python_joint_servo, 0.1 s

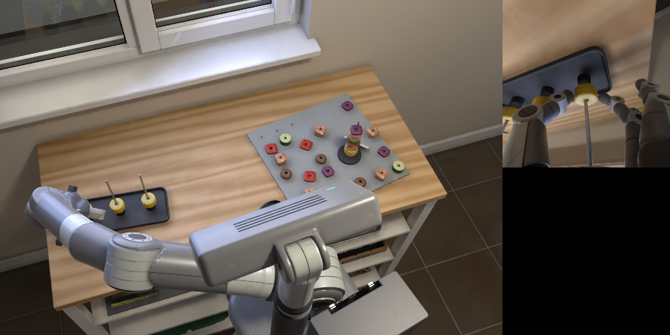R joints -68 66 -44 72 5 52 -25, 654 405 904, 39 -23 -89, 65 75 9, 44, tips 0 -35 176, 30 94 177, 0 32 178, -30 95 176. Torso joints 815. Base. Camera -228 314 2266, 48 -26 -84, -48 -88 0
arm.servo_j([-1.190, 1.160, -0.762, 1.263, 0.088, 0.903, -0.439])
arm.gripper.move(0.044)
arm.move_thumb(0.000, -0.035, 0.176)
arm.move_index(0.030, 0.094, 0.177)
arm.move_middle(0.000, 0.032, 0.178)
arm.move_ring(-0.030, 0.095, 0.176)
torso.move(0.815)
base.move(0.000, 0.000, 0.000)

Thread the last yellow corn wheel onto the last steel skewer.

arm.servo_j([-1.191, 1.158, -0.761, 1.266, 0.089, 0.900, -0.440])
arm.gripper.move(0.056)
arm.move_thumb(0.000, -0.041, 0.176)
arm.move_index(0.030, 0.111, 0.167)
arm.move_middle(0.000, 0.039, 0.178)
arm.move_ring(-0.030, 0.112, 0.167)
